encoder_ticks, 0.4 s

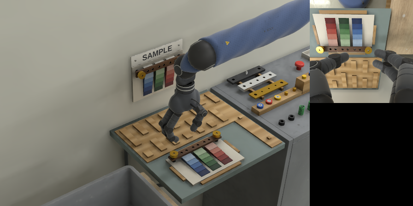R joints 142 15 -114 107 -67 45 100, 640 38 132, 0 0 -100, 17 98 0, 61, tips 0 -42 167, 15 41 169, -15 41 169. Torso joints 430. Base. Camera -318 1038 1225, 61 -55 -57, -67 -74 0
3660,2223,748,3264,1289,2555,3187,61,0,-42,167,15,41,169,-15,41,169,430,0,0,2048

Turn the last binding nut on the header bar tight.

3686,2229,738,3264,1286,2579,3065,61,0,-43,168,15,41,169,-15,41,169,430,0,0,2048
